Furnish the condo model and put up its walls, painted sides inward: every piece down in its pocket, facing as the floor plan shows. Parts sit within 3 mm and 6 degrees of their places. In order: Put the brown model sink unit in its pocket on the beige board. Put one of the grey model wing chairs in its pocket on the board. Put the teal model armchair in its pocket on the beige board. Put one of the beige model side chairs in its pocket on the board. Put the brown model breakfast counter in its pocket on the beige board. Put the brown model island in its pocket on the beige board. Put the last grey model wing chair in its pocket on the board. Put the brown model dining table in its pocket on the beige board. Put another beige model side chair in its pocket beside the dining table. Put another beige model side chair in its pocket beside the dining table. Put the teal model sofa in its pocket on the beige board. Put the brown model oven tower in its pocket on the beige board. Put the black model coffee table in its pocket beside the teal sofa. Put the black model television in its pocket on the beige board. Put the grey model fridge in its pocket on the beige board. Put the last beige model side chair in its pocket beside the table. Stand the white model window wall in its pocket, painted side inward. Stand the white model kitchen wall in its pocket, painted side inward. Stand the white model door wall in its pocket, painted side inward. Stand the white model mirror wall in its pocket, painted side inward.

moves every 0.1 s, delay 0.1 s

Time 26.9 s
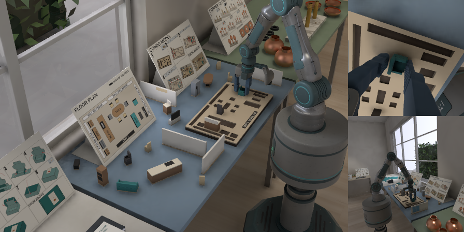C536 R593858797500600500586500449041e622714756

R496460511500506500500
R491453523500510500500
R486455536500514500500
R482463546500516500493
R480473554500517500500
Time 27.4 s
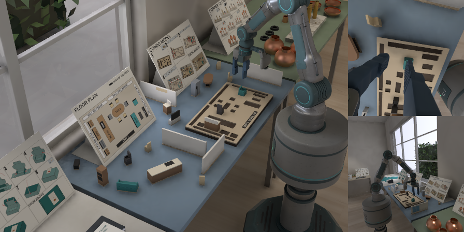C536 R588837809500600500576501435041e627709749

R478481557500517500500
R477488558500517500500
R477493559501518500500
R478499559501518500500
R478504559501518500500
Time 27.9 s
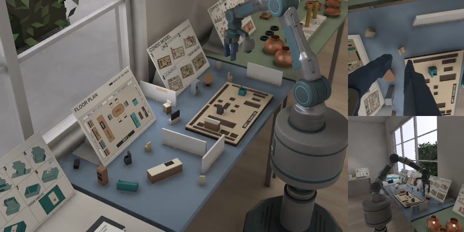C536 R576830840500600499552499414034e620720765

R478511559501517501500
R478519556501517501500
R481530549502516500500
R484538539502514500500
R491537523502509501500
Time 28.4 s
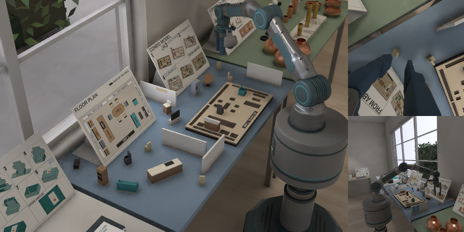C536 R565840868501600499524499403034e610746787

R497530509501505501500
R501516500
R501506499
hold
hold
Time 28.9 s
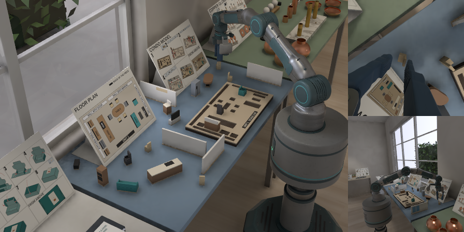C536 R564850873500600500517500401034e608758793

R500505498
R500511497501499501500
R500520497
R501524498
R501523499
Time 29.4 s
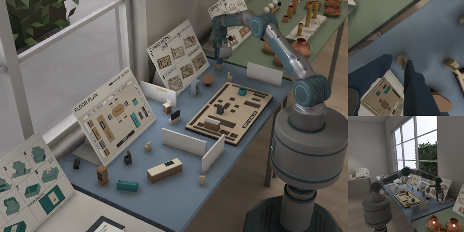C536 R563857872499600500518500402034e607759793

R500516501500500500483
R500508500
hold
hold
hold
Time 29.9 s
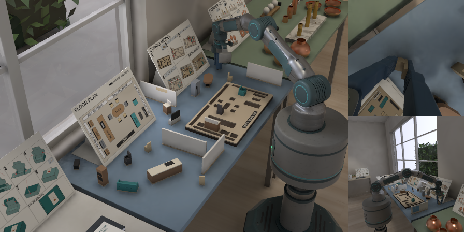C536 R563864873500600500518500402022e606764795

hold
R501496499500500500494
R501485498500499500500
R502472494500497500500
R503457483500494500500
R504450470499492500500
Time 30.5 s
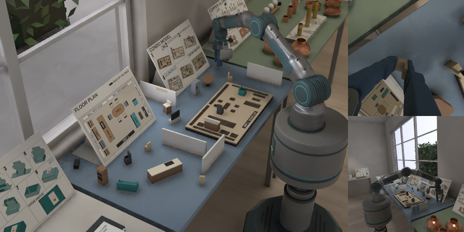C536 R564856871500600500521500402022e607760794

R505451457498490500500
R506460447498489499500
R507469440498488499500
R507475436497487499500
R508481434497487499500
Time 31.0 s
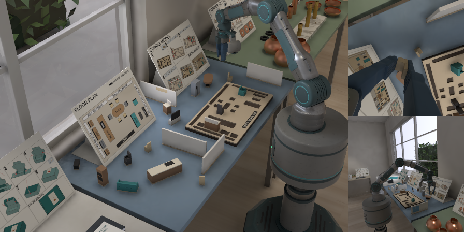C536 R566836846500600499540499408022e612733776

R508486433497487499500
R508491432497487499500
R508495432497487500500
R508499432497487500500
R508502432497487500500
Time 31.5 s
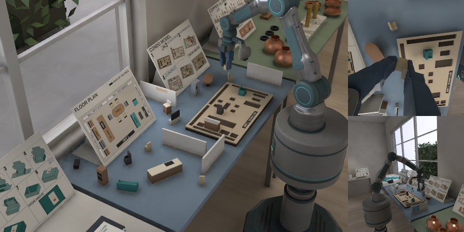C536 R570831811501600496560496420022e618715755

R508506432497487500500
R508511433497487500500
R507517435497487500500
R507523437497488500500
R507532443497488500500
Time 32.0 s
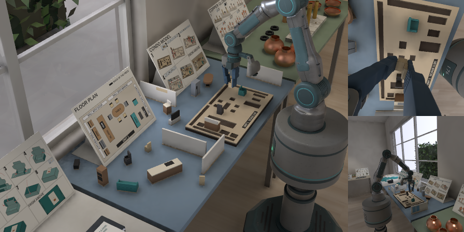C536 R573837777502600493577494437022e623707738

R506539452497489500500
R504538469498492501500
R502530485498495501500
R502517494
R501505498500499500500
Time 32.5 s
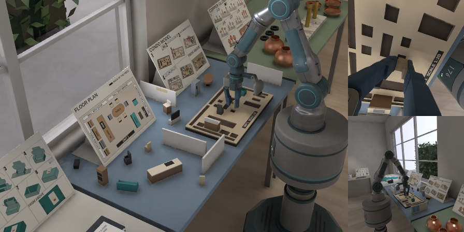C536 R575855760503599490586492449022e615709737

hold
hold
R500503499
R500507500
R500507500
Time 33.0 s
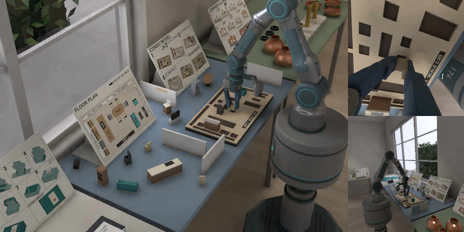C536 R575856759503599490586492449022e613710738

R500504499500500501500
R500502499
hold
R500500502
R500500504
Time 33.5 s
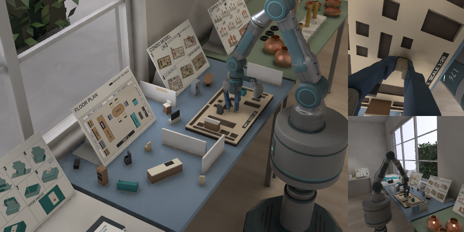C536 R575858760503599490586493449022e612711740

R500501503503500501500
R501502500506500502500
R501503499508500502500
R501503498507500502500
hold
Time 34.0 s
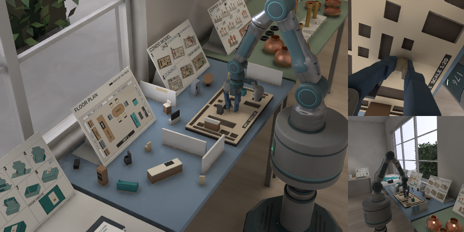C536 R575860760500600498586499449022e611711738

hold
hold
R501499499500500500510
R501499499500500500508
hold
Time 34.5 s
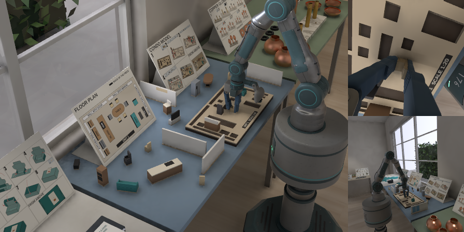C536 R575860760500600500586500449025e611711737

hold
hold
R501497499
R502493499
R502483499
R502472499
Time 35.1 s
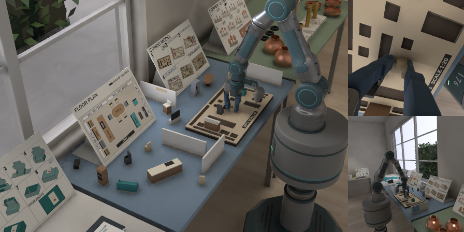C536 R575860760500600500586500449030e612710737

R500460499
R496455500500501500500
R480461500500504500500
R462472500500506500515
R445482501500508499500
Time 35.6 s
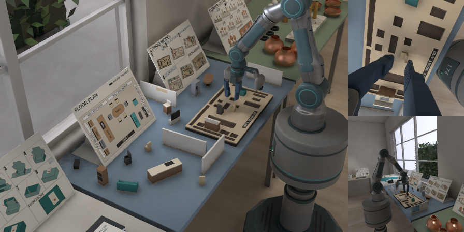C536 R572840760499600500585501447030e625704728

R437489501500509500500
R435494501500509500500
R435496501500510501500
R434499501500510501500
R434502501500510501500
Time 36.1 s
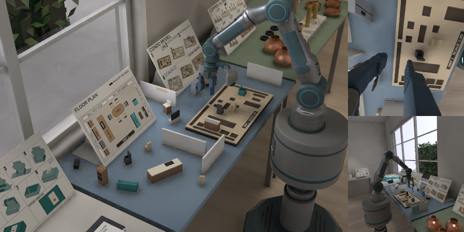C536 R543835760501600500576499435045e608711731

R435506501500510501500
R436509501500509502500
R437514501500509502500
R442518501500509502500
R458522501500507501500
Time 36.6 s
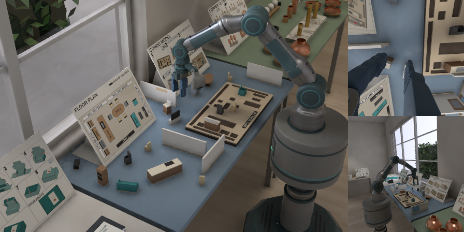C536 R505838761501600500562499422045e584728735

R476522501501504501500
R490513500501502502500
hold
R501499500
hold
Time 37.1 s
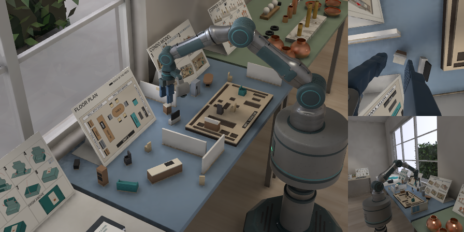C536 R493846762500600500556500417045e574740736

hold
hold
R501506499
R501514499499500500500
R501523499
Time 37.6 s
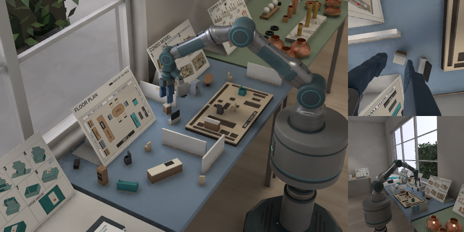C536 R493848762500600500556501417045e574740736

R500527500
R501526500
R500519501500500501483
R501510501
hold
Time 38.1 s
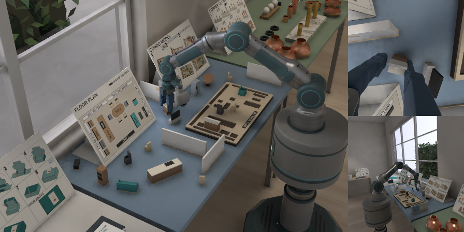C536 R492861762500600499556500417045e570746738

hold
hold
hold
R501496499501500500494
R501486499501503500500
R503473498500509499500
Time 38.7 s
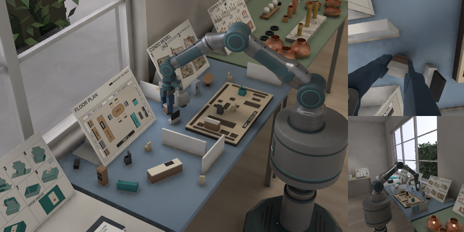C536 R492861762499600500556500417033e570746738

R511458493500519499500
R521449487500529499500
R532449479501537499500
R540457474501542499500
R544467470501544498500
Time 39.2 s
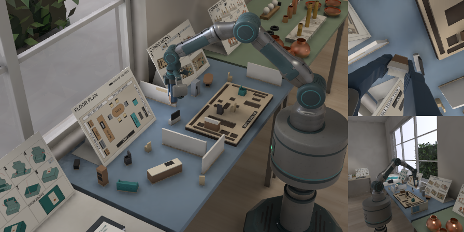C536 R500841757500600500518500402033e581731733

R547475469501545498500
R549484468501545498500
R550489468501545499500
R550494467502545499500
R549498467502545499500
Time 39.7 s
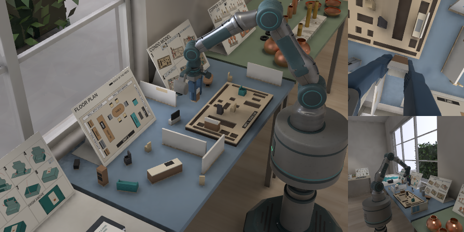C536 R525829740503600501440503420033e601713723

R550504467502545499500
R550509468502545499500
R549516468502545499500
R547523469503545499500
R542534473503542499500
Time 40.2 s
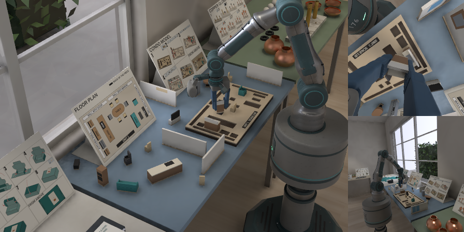C536 R550833723505600502401505491033e617705715

R535541478502538500500
R522538486501529500500
R511529493501518500500
R504515498501509500500
R502504500500503500500
